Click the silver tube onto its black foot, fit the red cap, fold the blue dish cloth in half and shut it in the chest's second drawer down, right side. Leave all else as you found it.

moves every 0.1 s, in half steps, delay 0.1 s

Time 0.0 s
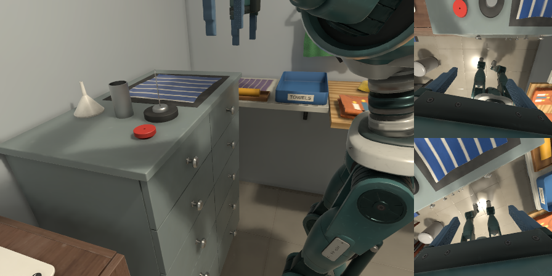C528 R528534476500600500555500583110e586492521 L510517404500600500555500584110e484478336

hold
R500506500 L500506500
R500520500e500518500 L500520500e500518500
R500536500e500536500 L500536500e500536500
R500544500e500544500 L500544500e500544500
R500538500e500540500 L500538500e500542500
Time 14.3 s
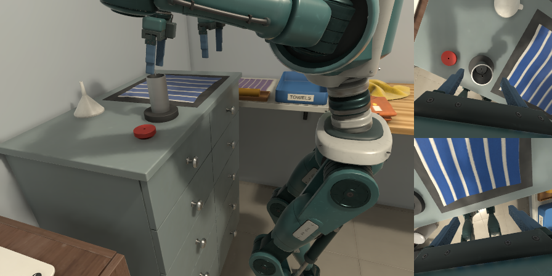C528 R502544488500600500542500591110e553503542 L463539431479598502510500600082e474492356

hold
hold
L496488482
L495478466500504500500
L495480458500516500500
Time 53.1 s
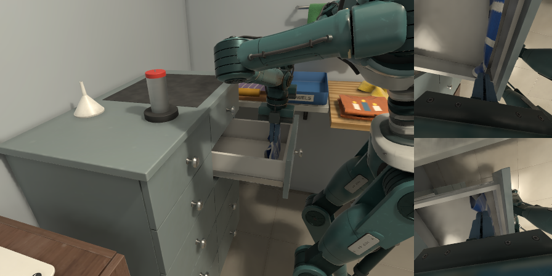C528 R569619508499600500594501465002e623524541 L551618454499600501594501465002e514534397

R460552515502500506500 L458552515502500506500
R452552519502500508500 L452552517502500508500
R447550521504500508500 L448550519504500508500
R445548521504500508500 L444546519504502508500
R443546521504500510500 L442546519504502508500
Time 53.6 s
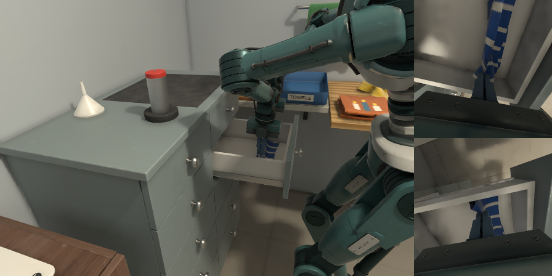C528 R557632513493600503593507465002e612531538 L538631459493600503594507466002e517540398

R441546521504500510500 L441546521504500510500
R441544523504500508500 L441546521504500510500e520522514
R443540523504500508500 L441542521504502510500e522520517
R450532519504500510500 L448534519504502508500
R456524517504500510500 L456526517504500508500
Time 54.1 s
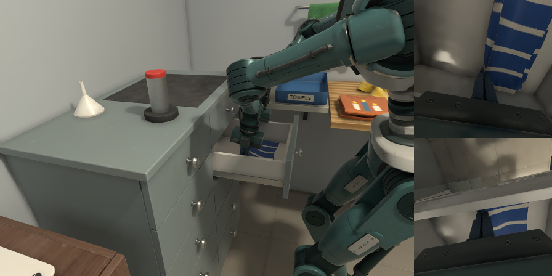C528 R541643519486599505593515466002e601539533 L523642464485599505592516465002e522546401

R468516513504500508500 L466518511504500508500
R476510509502500506500 L478512507502500506500
R488506504 L488506504
L494502502500500502500
R500500500 L498500500
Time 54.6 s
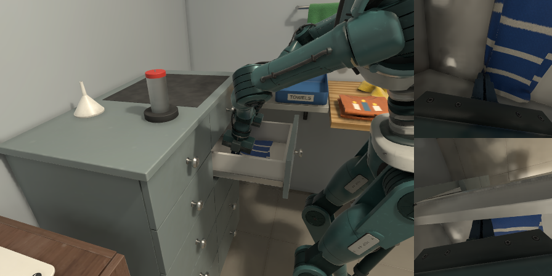C528 R535647521481598507592521466002e599541531 L516646467481598507592520466002e524548402

hold
R500500500500500500528 L500500500500500500528
hold
R500500500
hold
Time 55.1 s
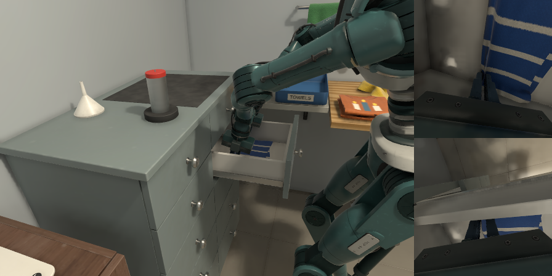C528 R535646521481598507592521466022e599541531 L516646467481598507592521466016e524548402

hold
hold
R500498500 L502496500
R506482498 L506482498
R512464496 L510466494
